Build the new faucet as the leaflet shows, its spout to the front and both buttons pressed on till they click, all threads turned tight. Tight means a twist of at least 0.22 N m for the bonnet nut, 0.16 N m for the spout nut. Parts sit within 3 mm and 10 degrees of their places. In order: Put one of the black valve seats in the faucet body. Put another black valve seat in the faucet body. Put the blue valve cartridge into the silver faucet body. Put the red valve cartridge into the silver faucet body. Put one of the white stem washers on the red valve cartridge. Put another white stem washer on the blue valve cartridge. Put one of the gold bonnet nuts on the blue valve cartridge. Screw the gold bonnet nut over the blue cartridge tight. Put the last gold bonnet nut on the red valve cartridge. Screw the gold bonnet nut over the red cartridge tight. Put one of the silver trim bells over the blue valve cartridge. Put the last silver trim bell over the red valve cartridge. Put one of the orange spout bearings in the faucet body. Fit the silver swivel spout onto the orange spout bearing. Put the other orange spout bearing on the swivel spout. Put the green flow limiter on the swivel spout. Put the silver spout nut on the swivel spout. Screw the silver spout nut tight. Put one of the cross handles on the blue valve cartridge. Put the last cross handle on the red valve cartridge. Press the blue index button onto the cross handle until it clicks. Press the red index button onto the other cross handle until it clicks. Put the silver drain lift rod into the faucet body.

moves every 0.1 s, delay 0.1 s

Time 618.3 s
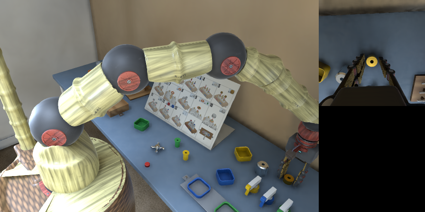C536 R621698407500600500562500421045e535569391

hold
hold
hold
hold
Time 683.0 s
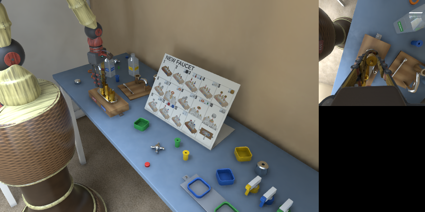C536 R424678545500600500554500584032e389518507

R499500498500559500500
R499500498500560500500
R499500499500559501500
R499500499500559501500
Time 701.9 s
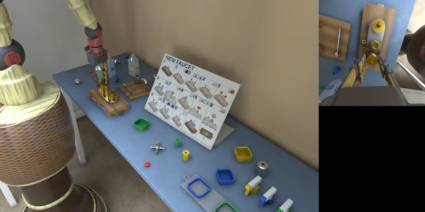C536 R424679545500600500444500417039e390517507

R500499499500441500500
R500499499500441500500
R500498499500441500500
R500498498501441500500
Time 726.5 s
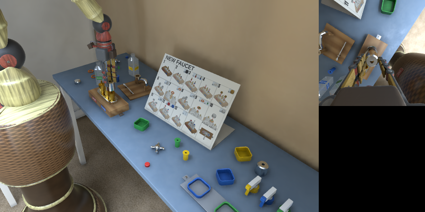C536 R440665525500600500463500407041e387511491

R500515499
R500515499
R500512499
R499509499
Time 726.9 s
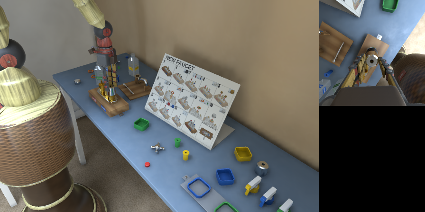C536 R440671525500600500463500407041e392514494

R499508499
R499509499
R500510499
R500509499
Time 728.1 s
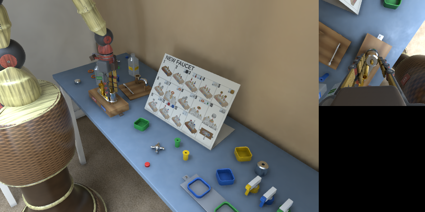C536 R440679525500600500463500407044e397518497

hold
R500497499
R501489498500499500500
R504480496500498500515
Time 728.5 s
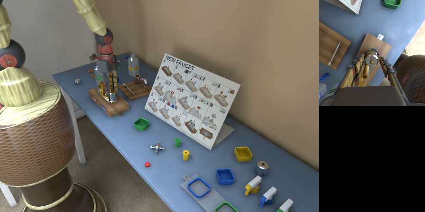C536 R440678525500600500463500407049e397518497

R515472489500496500500
R526471482500493500500
R538478474500491500500
R544488471500490500500
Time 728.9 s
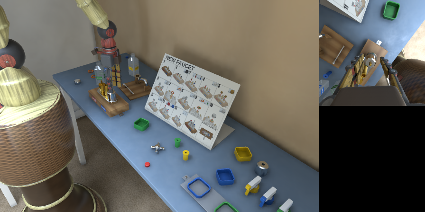C536 R447668521501600500470500405055e393514492

R541503472500490500500
R533513478499492500500
R519518486499495500500
R508515494
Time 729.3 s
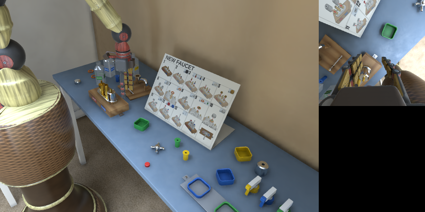C536 R462670510499600500481500402064e402516489

R500509498
hold
hold
hold
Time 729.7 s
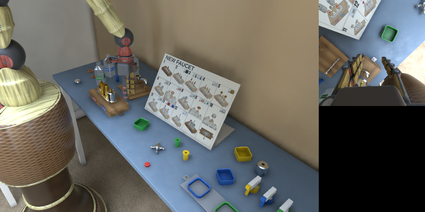C536 R463674510500600500482500402064e406519489

hold
hold
R499499500
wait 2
B500497500
R499498500 B500489500
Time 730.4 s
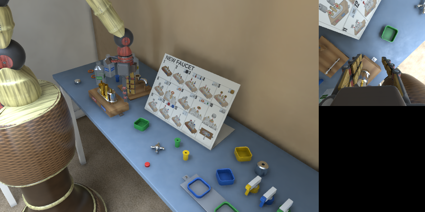C536 R463674510500600500482500402064e406519489

B500476500
B499463500
B499452500
B499444500
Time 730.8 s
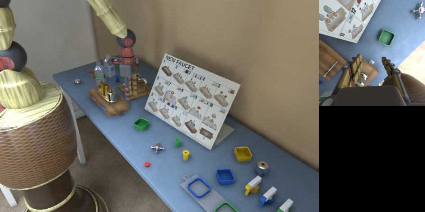C536 R468674504500600500482500402064e411519483

B499439500
B499437500
B499437500
B500440500
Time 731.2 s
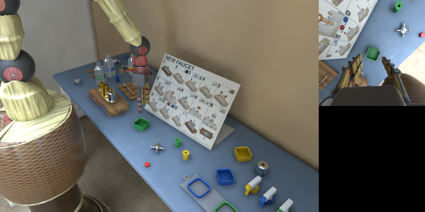C536 R483674485500600500482500402064e426519464

B499447500
B499456500
B499467500
B500480500
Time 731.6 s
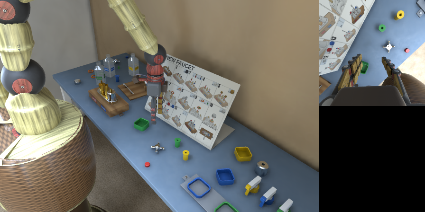C536 R497674468500600500482500402064e439519448

hold
hold
hold
hold
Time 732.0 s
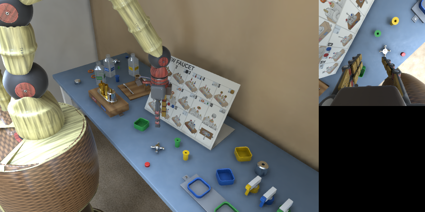C536 R500674464500600500482500402064e442519444

hold
R500499498
hold
hold
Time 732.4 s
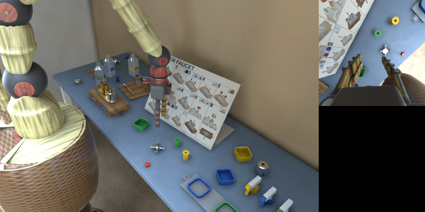C536 R500674464500600500482500402064e443519444

R501490499
R506482496
R520479490
R533484484500499500500
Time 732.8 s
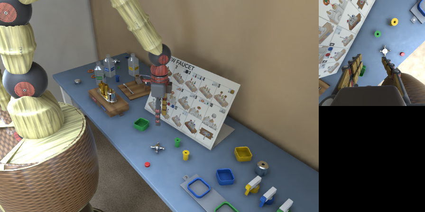C536 R501671464500600500482500402064e441517443

R545492479
R550498477
R551503476500499500500
R551504476
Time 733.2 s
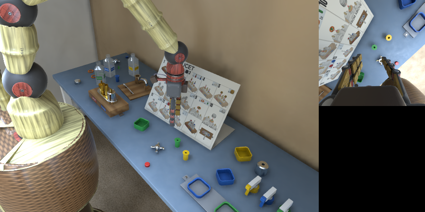C536 R517667457500600500483500401064e449520439

R550504476
R550504476499499499500
R551503477
R550504477
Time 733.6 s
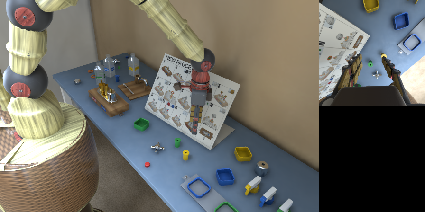C536 R538669447499600501484501401064e463528436

R550504477500499499500
R550504477
R551503477
R551503477499499498500
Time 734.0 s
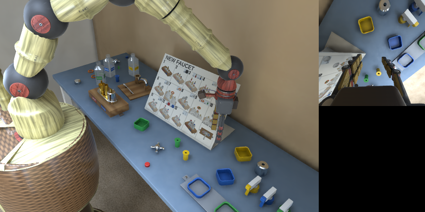C536 R559672437498600501486501401064e476539431

R550504477
R550505477
R549507477500499499500
R548510478
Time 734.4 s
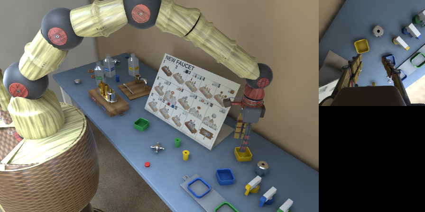C536 R580674428499600500487500401064e488553427

R541516482
R531520486
R518520492
R508516496499499498500
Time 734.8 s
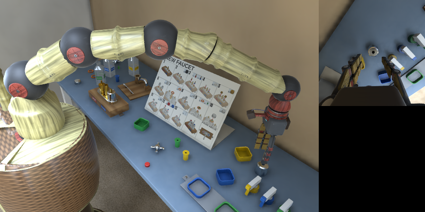C536 R598681420499600501488500401064e499574422

R502510499
R499506500
hold
R498501500
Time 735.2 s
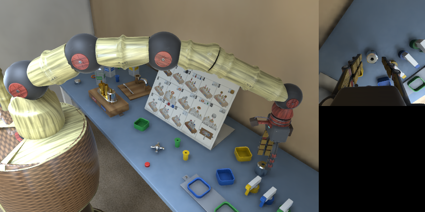C536 R600686419500600500489500401064e501579422

hold
hold
hold
hold
hold
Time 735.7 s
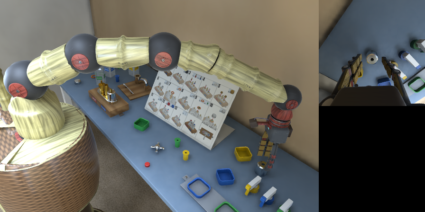C536 R600687419500600500489500401064e501580422

R497497501
hold
R497496500
hold
hold
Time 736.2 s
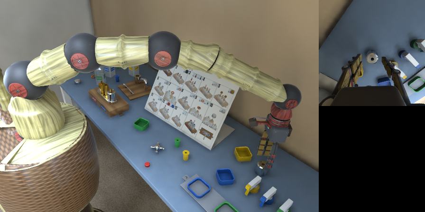C536 R600686419500600500489500401064e501579422

hold
R497505500501500500489
R496511499
R496515499
R498512500
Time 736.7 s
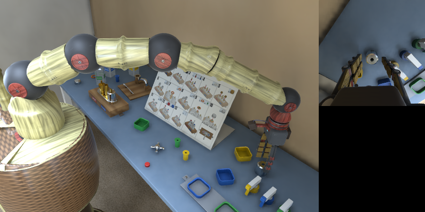C536 R599690418500600501489501401062e501580422

R498506500
hold
R498497500
R498498500500501500481
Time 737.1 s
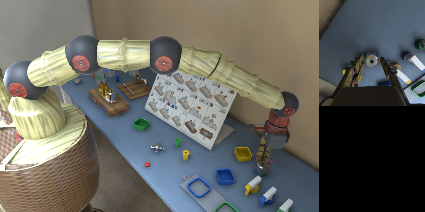C536 R599693418500600501489501401053e501582422

R498498500
hold
hold
hold
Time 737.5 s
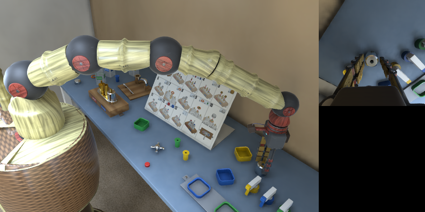C536 R599693418500600501488500401048e501583422

hold
hold
hold
hold
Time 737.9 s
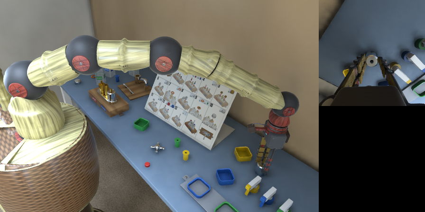C536 R599693418500600501488500401041e501583422

R498498500500500500490
R498496500
R498488500
R497476501
R493461504
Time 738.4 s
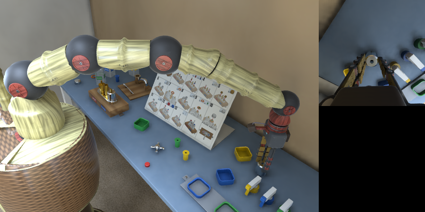C536 R599691418500600501488500401041e501582421

R488451507
R480446513
R472449519
R463456526
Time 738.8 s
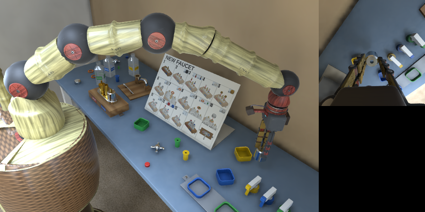C536 R594672422501600501488501401041e496567423

R458464529
R454471532
R453477534
R451483535
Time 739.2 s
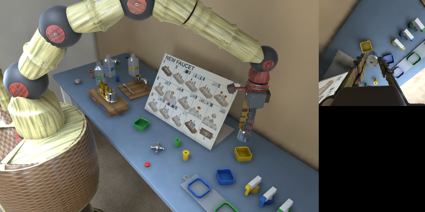C536 R578659434501600500488500401041e484546429

R450488535
R449491535
R449493535
R449495536
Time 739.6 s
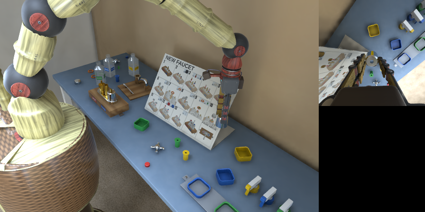C536 R559655448500600500488500401041e470532435

R449498536
R449499536
R449499536
R449498536
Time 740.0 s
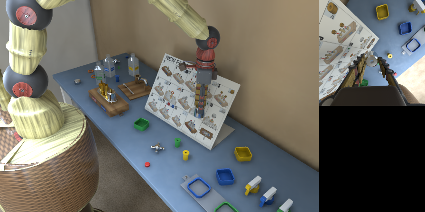C536 R539655462500600500488500401041e457523441

R449498536
R449498535
R450498535
R450498536
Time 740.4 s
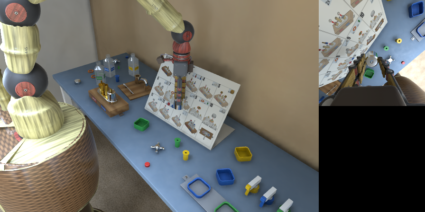C536 R519655476500600500488500401041e445517446

R450499536
R450499535
R450498535
R450498535
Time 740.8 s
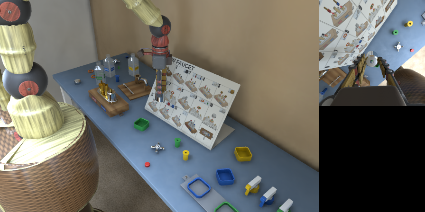C536 R499655491500600500488500401041e434514450

R450499535
R451499535
R451499535
R451498535
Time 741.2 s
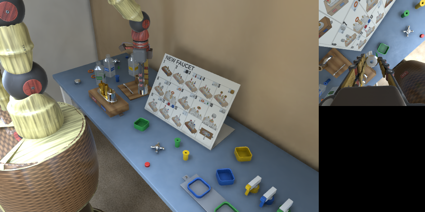C536 R479655505500600500488500401041e425512454

R451498535
R451498535501499500500
R451499535
R451498535501500501500
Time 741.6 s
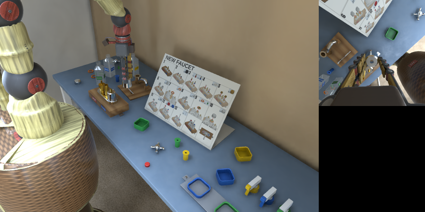C536 R459655520501600500488500401041e417511458

R451498535
R451499535
R452500535
R455502533
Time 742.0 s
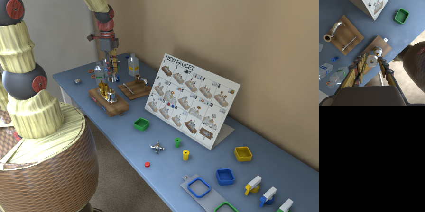C536 R439655534501600500488500401041e411511464

R461506528
R472511519
R484513511
R493511505
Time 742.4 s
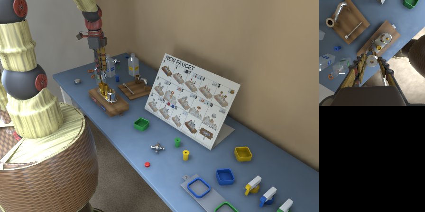C536 R425659544500600500488500401041e406514472

R498507502
R499503499
hold
hold
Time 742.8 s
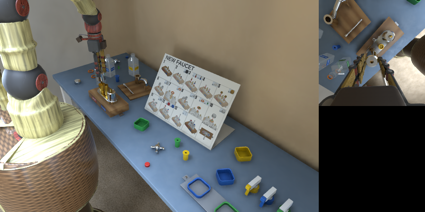C536 R424662545500600500488500401041e406516475

R500498499
hold
hold
hold
R501499497
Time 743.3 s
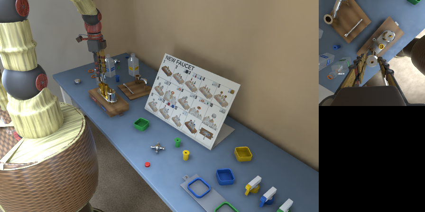C536 R424662545500600500488500401041e406516475

R502499497
hold
hold
hold
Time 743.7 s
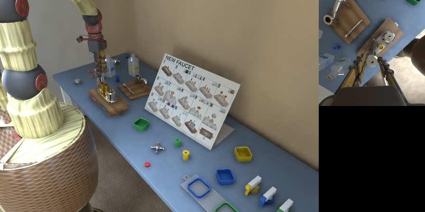C536 R425662545500600500488500401041e407516475

R499504499
R499510498
R499514498
R499514499
R499514499501499501500
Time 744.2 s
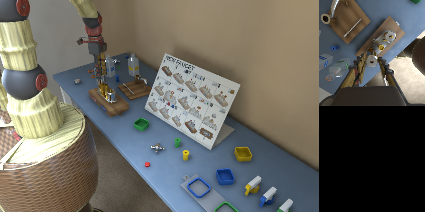C536 R424666545500600500488500401041e407518477

R499515499
R500512498
R500510498
R500508498
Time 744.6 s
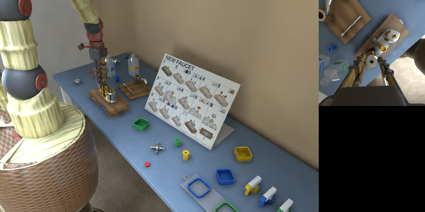C536 R424672545499600501489501401041e408521481

R499508498
R500509499
R500509499
R500506499
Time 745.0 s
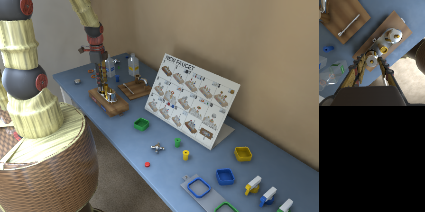C536 R424677545499600501489501401041e409523483

hold
hold
hold
R500498498500500500510
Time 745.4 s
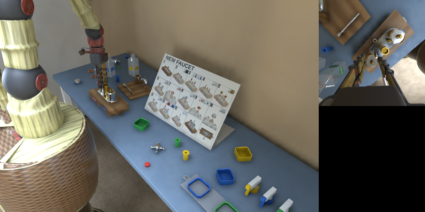C536 R424679545499600501489501401041e409524484

R500498499500500500508
hold
hold
hold
hold
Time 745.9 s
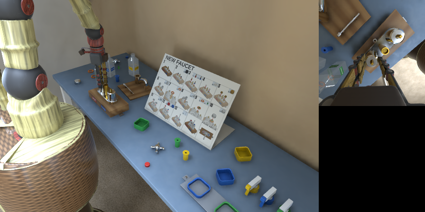C536 R424679545499600501489501401042e409524484

hold
R500499498
R500494499
R499484500
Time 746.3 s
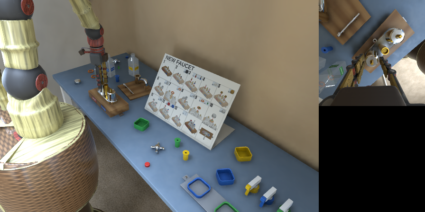C536 R424679545499600501489501401049e409524484

R497472505500497500500
R494465511500490500500
R490466521500484500508
R487472528500481500500
